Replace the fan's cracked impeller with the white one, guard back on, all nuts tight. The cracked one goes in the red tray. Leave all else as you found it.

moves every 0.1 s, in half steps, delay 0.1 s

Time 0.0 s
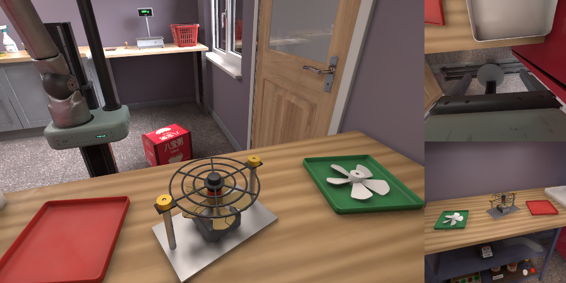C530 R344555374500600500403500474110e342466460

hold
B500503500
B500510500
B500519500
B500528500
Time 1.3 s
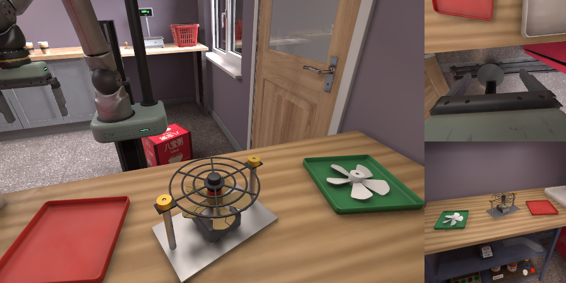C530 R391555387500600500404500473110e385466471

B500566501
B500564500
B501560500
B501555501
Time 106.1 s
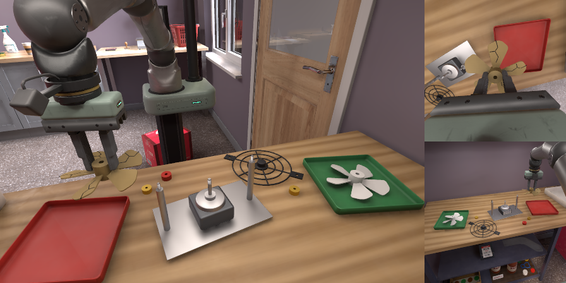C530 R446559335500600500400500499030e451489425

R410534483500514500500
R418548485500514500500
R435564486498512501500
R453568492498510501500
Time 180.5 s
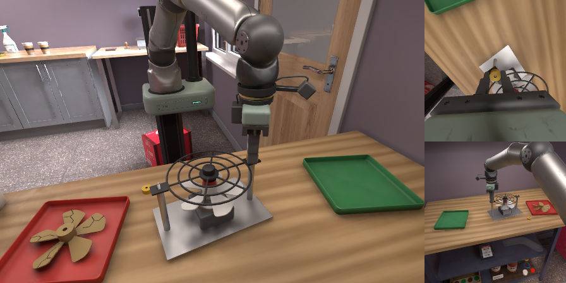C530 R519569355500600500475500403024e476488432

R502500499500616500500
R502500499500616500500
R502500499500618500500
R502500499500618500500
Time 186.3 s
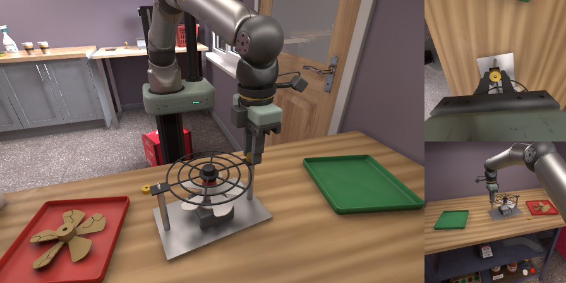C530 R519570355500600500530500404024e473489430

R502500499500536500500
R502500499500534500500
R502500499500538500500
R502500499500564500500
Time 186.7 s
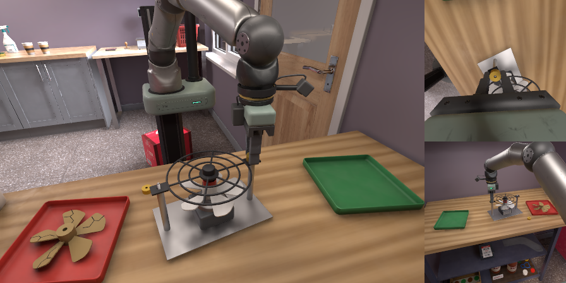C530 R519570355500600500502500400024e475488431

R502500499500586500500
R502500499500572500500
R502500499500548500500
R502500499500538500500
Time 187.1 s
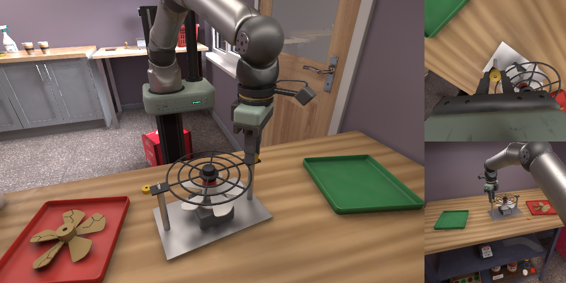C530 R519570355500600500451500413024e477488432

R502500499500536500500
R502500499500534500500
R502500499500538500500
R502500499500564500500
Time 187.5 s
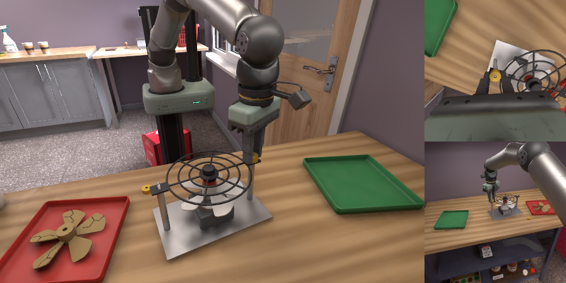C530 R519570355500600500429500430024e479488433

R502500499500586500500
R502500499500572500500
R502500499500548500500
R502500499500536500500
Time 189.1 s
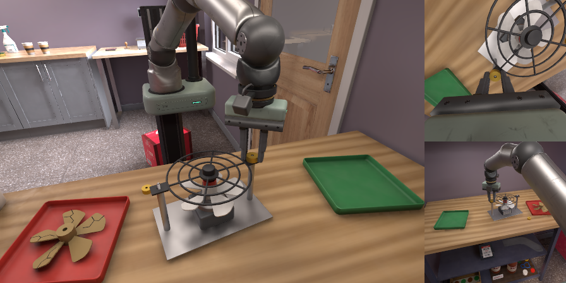C530 R519570355500600501407500538024e485488436

R500500500500550500500
R500500500500550500500
R500500500500550500500
R500500500500550500500
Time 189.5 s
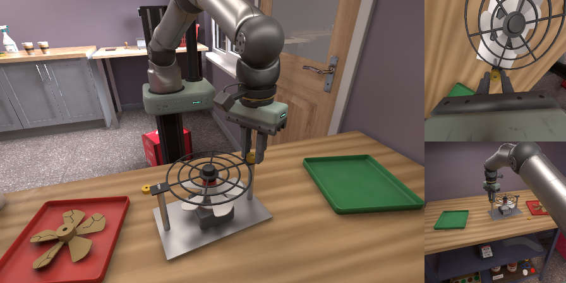C530 R519570355500600501429500570023e487489436

R500500500500550500500
R500500500500490500500
hold
hold
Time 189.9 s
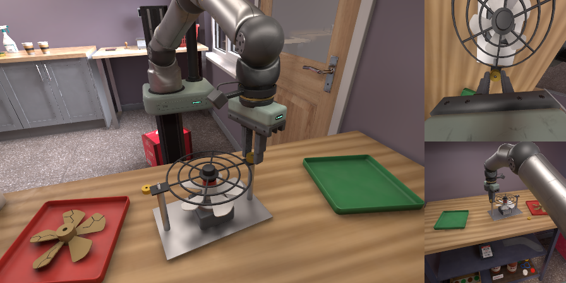C530 R519570355500600500437500578023e488489437

hold
hold
R500500500500506500500
R500500500498516501500
R500500500498522501500
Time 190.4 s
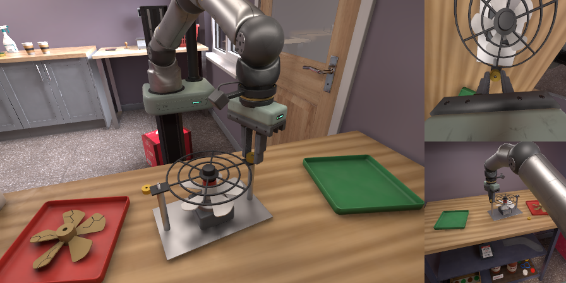C530 R519570355500600500438500579023e488489437

R500500500500522500500
R500500500500514500500
hold
hold
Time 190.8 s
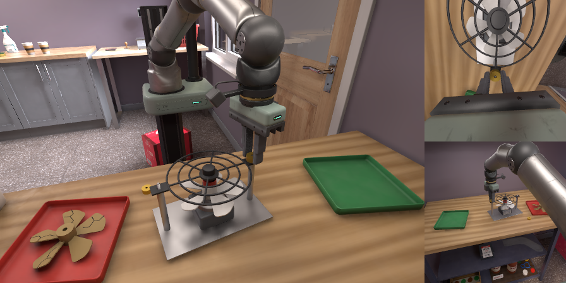C530 R519570355500600500447500585023e488489437

R500500500500512500500
R500500500500522500500
R500500500500524500500
R500500500500522500500
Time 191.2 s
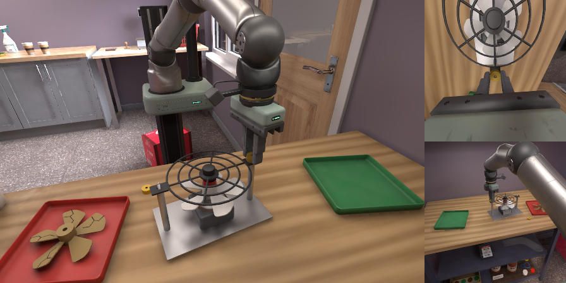C530 R519570355500600500455500589023e489489437

R500500500500516500500
hold
R499500498500506500500
hold
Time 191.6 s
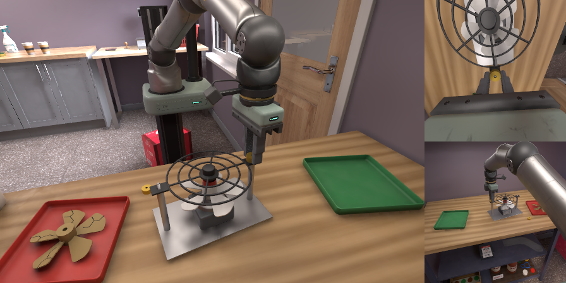C530 R519570355500600500461500592023e489489438

R499500498500504500517
hold
hold
hold
R501496502
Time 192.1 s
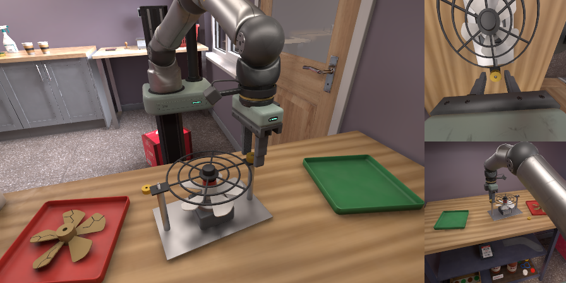C530 R519570355500600500462500593040e489489438

R501480502500500500500
R494462501500494500500
R474452504500480500500
R450454507500466500500
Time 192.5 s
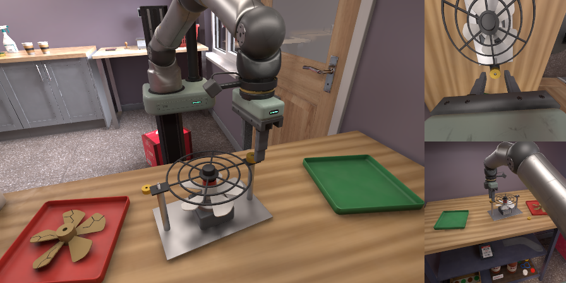C530 R519565355500600500461500592040e488487438

R425470511500452500500
R403490515500442500500
R396500517500434500500
R396502517500428500500
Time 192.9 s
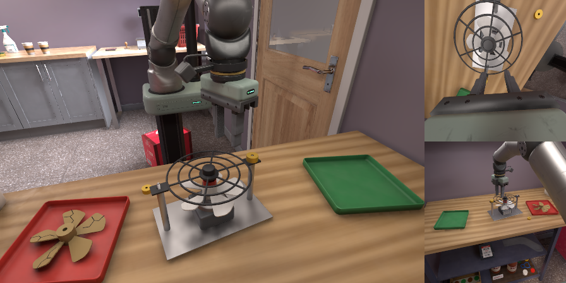C530 R503559357500600500432500573040e479476442

R397506516501424502500
R397510516501424502500
R399518515500424500500
R402530516500424500500
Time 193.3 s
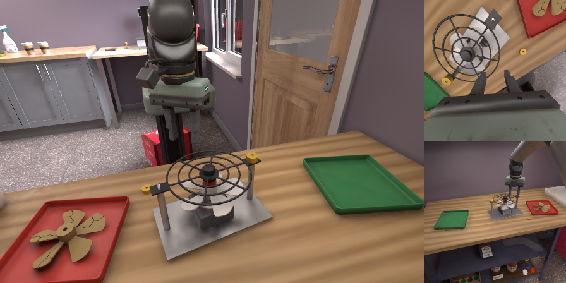C530 R480560361500600500403500525040e465468444

R411548515501428502500
R423564512500434500500
R441578508500442500500
R459584506500450500500
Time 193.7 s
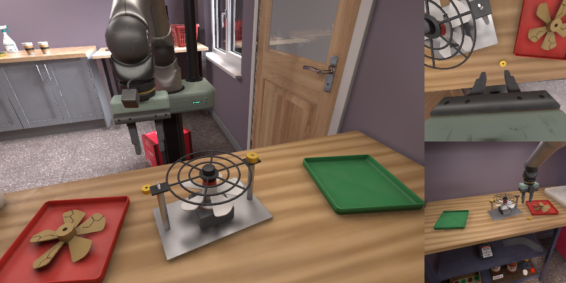C530 R458573364500600500406500465040e451468441

R477576505501466502500
R489560502500484500500
R496540500500494500500
R498524501
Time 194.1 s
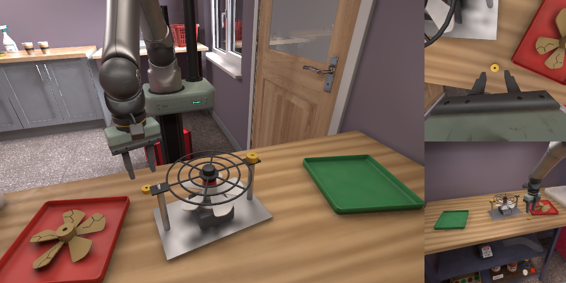C530 R454587365500600500416500446040e448473436

R500510500
hold
R500500500
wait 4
R500514504500502500500
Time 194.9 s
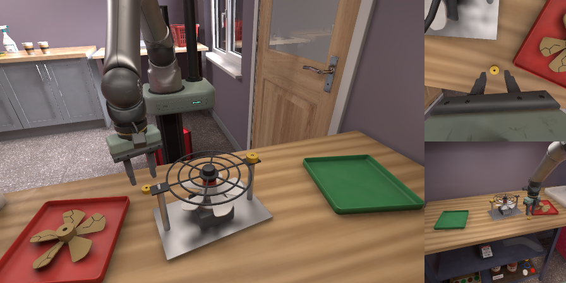C530 R453590365500600500416500446040e448474435

R501528506
R500538504
R501538502
R500532500
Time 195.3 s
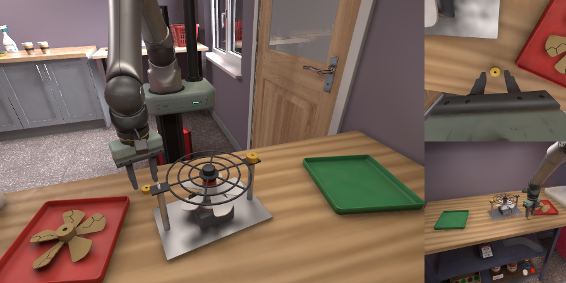C530 R454596366500600500416500446040e448478432

R500518500
R498508501
hold
hold
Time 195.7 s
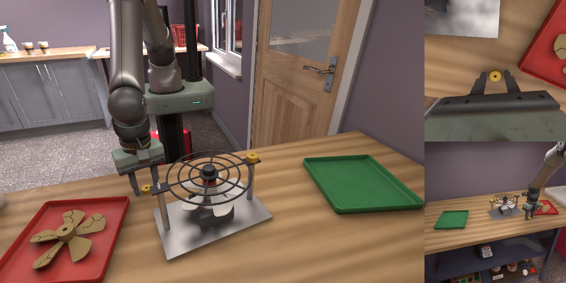C530 R454600366500600500416500446040e448479431

R502500499500500500460
hold
R500500500
hold
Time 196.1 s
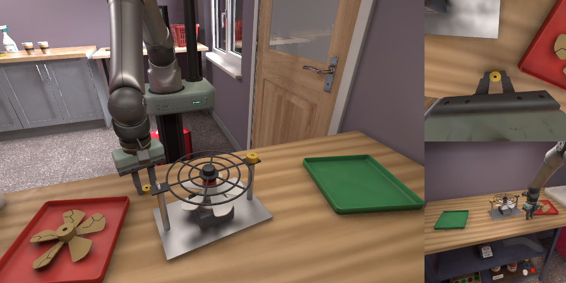C530 R454600366500600500416500446025e448479431

hold
hold
R500482500500496500500
R500462500500488500500
R502438496500460500500
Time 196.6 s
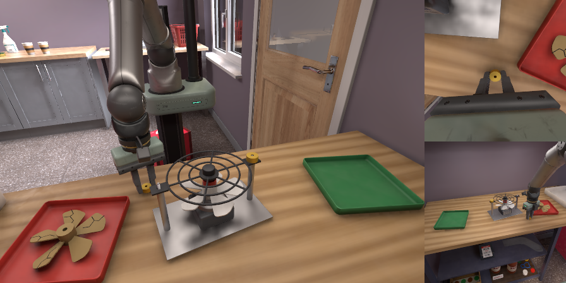C530 R454597366500600500417500444024e448478432

R505422490500430500500
R508420483500414500500
R514426477500406500500
R519434470500402500500
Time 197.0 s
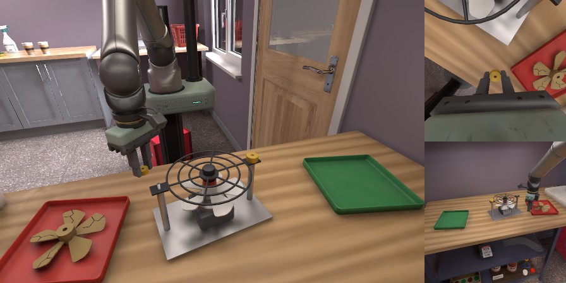C530 R455581363500600500458500409024e444472437

R520440464500400500500
R524448459500402500500
R527454453500402500500
R531458448500402500500
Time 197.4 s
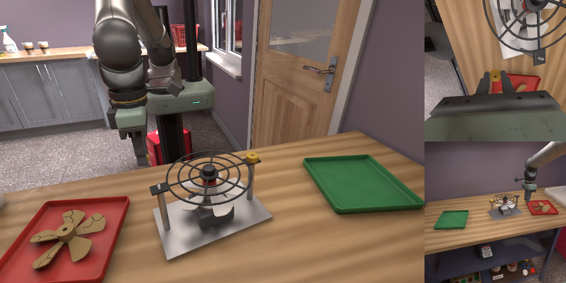C530 R460568355500600500532500405024e439473436

R533460442500404500500
R534462441500408500500
R534464441500418500500
R531474448499442498500
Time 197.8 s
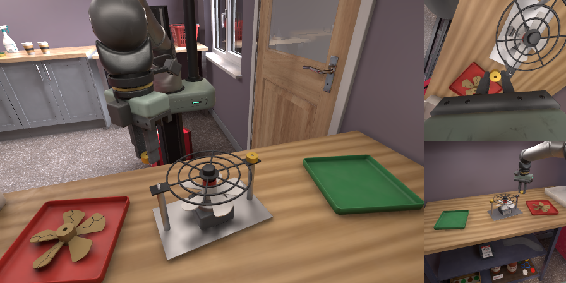C530 R468559342500600501586501450024e441483428

R525486457499468498500
R517500473498486501500
R509510488
hold
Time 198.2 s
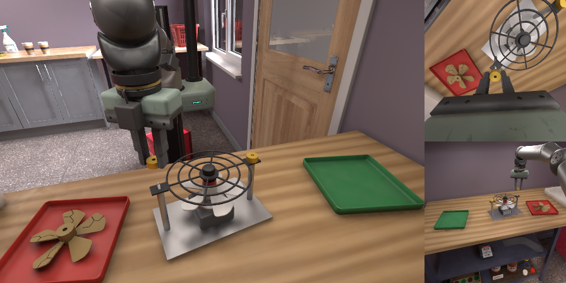C530 R473557335499600500595501470024e448496421

R499502498
hold
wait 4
R500510500
R500522500
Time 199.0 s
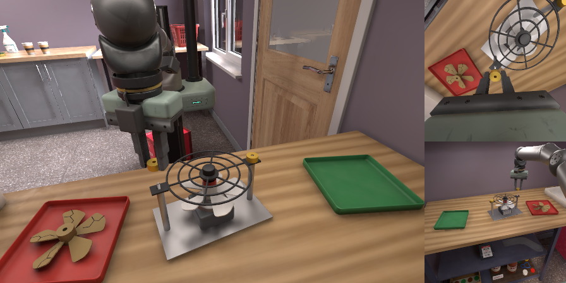C530 R472558334500600500595500470024e448496421

R500534500
R500538500
R500534500
R500528500
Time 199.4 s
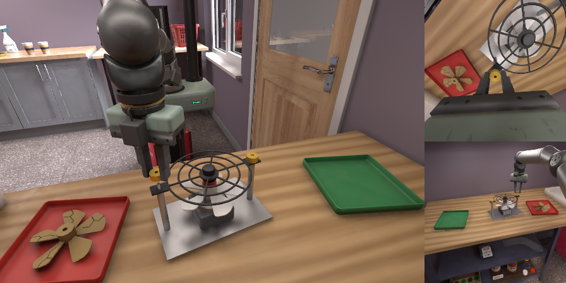C530 R473564334500600500595500470024e447497421

R498520501
R500512500
R500504500
R500502500500498500500
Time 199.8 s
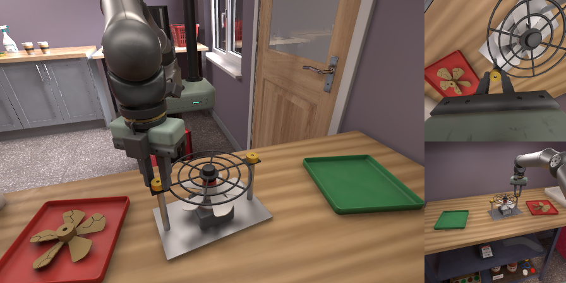C530 R472569334500600500595500470024e447498420

hold
hold
R500502500500550500500
R500502500500600500500
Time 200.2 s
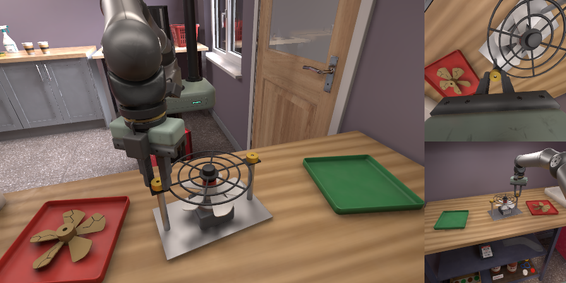C530 R472569334500600500596500471024e446498420

R500502500500616500500
R500502500500616500500
R500502500500616500500
R500502500500618500500
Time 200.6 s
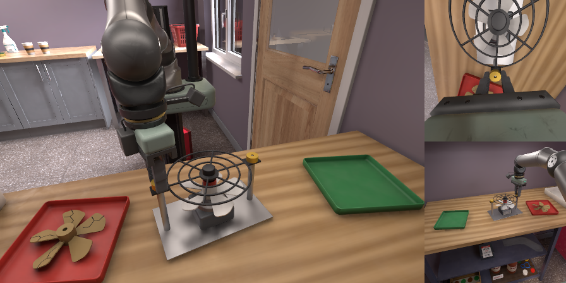C530 R472569334500600500544500410024e449497421

R500502500500618500500
R500502500500616500500
R500502500500616500500
R500502500500618500500
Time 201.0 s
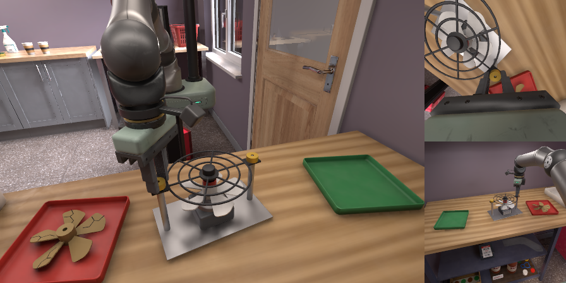C530 R472569334500600500457500410024e453496422

R500502500500618500500
R500502500500616500500
R500502500500618500500
R500502500500618500500
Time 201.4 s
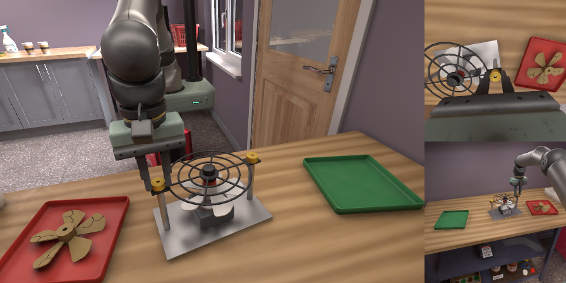C530 R472569334500600500403500477024e457496422

R500502500500616500500
R500502500500616500500
R500502500500616500500
R500502500500618500500
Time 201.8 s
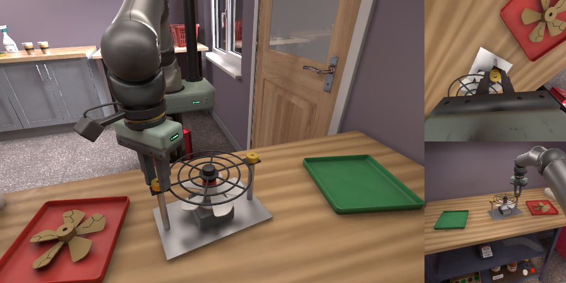C530 R472569334500600500421500562024e460496423

R500502500500618500500
R500502500500616500500
R500502500500616500500
R500502500500618500500
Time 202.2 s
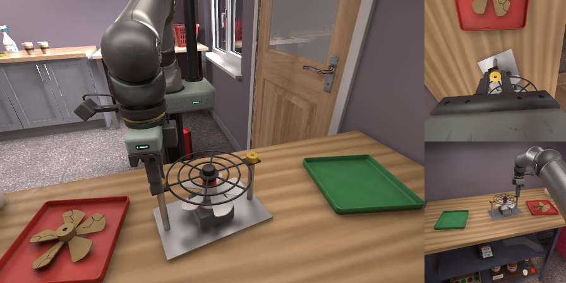C530 R472569334500600500499500600024e464496423

R500502500500618500500
R500504500500610500510
R500502500500568500508
hold
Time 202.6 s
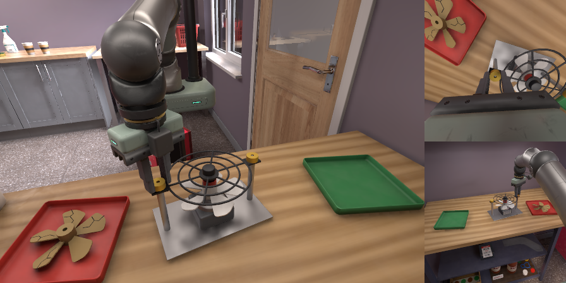C530 R472569334500600500577500564030e468497424

hold
R502500499500492500500
R502500499500450500500
R500500500500406500500
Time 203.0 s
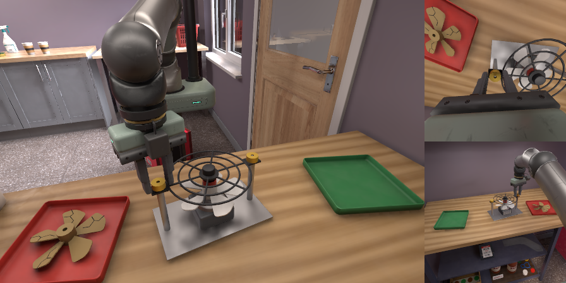C530 R473569334500600500581500558032e468497424

R498498501500386500500
R500500500500382500500
R500500500500384500500
R500500500500384500500
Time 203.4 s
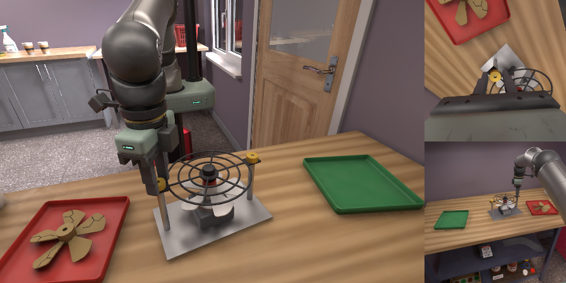C530 R472569334500600500515500599032e465496424

R500500500500384500500
R500500500500384500500
R499500498500382500500
R500498500500382500500
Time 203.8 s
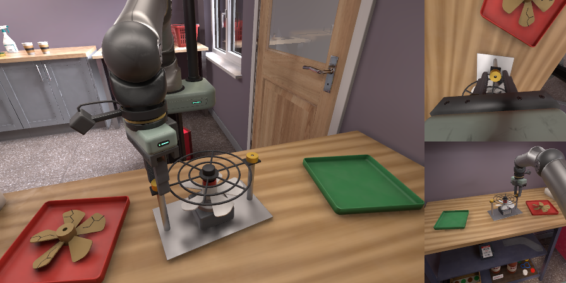C530 R473569334500600500432500574032e461495423

R500500500500384500500
R500500500500384500500
R500500500500384500500
R500500500500384500500
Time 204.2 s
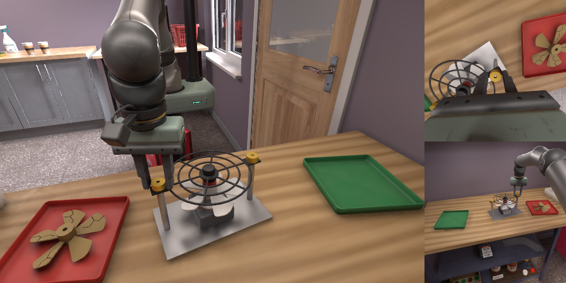C530 R472569334500600500400500493032e457496422

R500500500500382500500
R500500500500382500500
R500500500500384500500
R500500500500384500500
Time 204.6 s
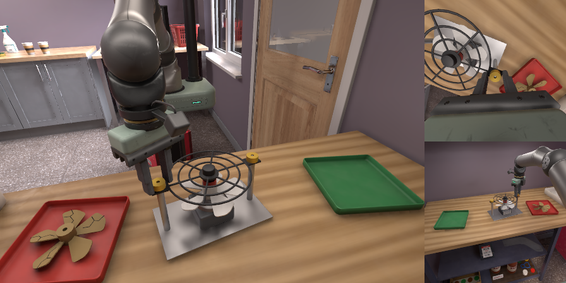C530 R472569334500600500453500412032e453496422

R500500500500384500500
R498500501500384500500
R500500500500382500500
R500500500498390501467
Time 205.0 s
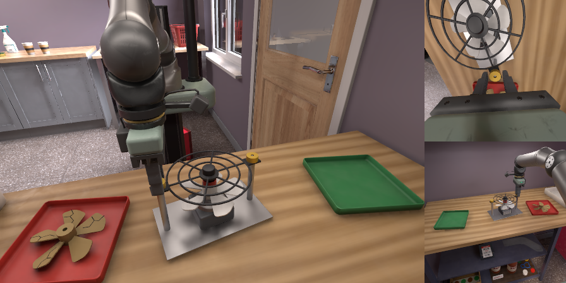C530 R472569334500600500529500404032e451497421

R500500500498434501500
R500498500500478500500
hold
hold
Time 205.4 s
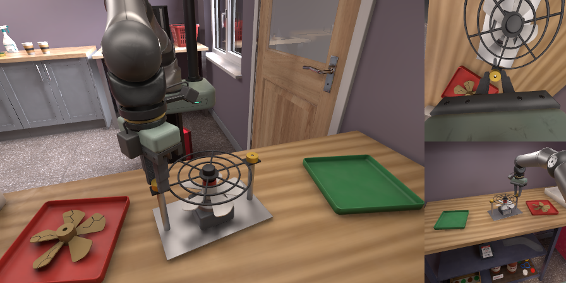C530 R472569334500600500573500432025e449498421

hold
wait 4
R500496500500550500500
R500498500500600500500
R500498500500614500500
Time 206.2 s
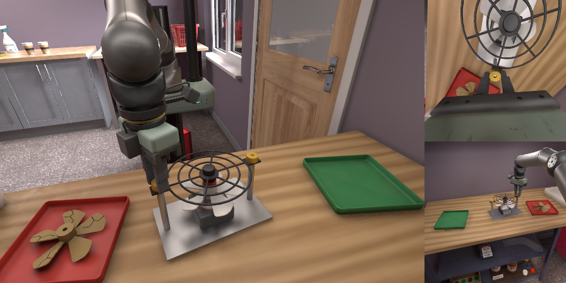C530 R472569334500600500561500421025e449497421

R500496500500616500500
R500496500500618500500e508496502
R500498500500616500500
R500498500500616500500
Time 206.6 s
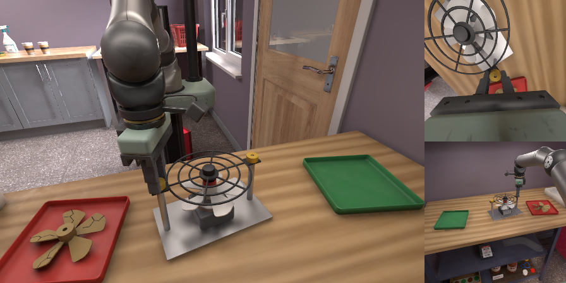C530 R472569334500600500478500403025e452496421

R502498499500618500500
R502498499500618500500
R502498499500616500500
R499498498500616500500
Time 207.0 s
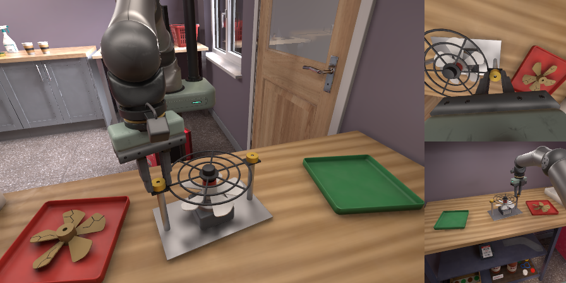C530 R472569335500600500410500457025e455496422

R499498498500618500500
R499498498500618500500
R499498498500616500500
R499498498500616500500
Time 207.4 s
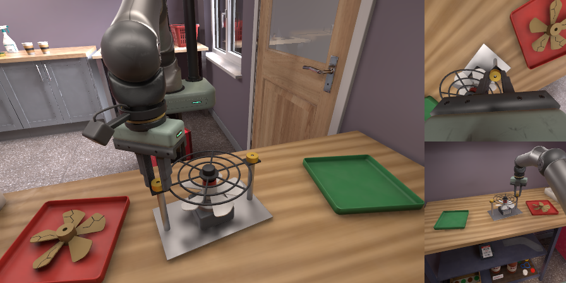C530 R472569335500600500410500543025e459495423

R499498498500618500500
R499498498501618502500
R499498498501618502500
R497498499500616500500
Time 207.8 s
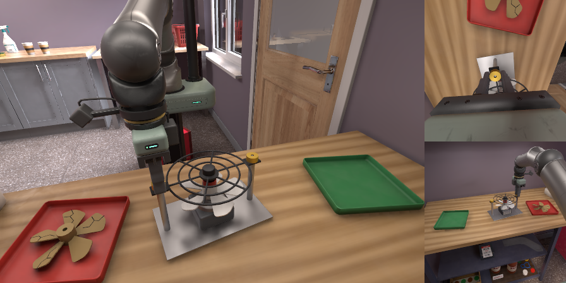C530 R473569334500600500478500597025e463496423

R497498499500616500500
R498498501501618502500
R498498501501610502510
R498498501500566500508
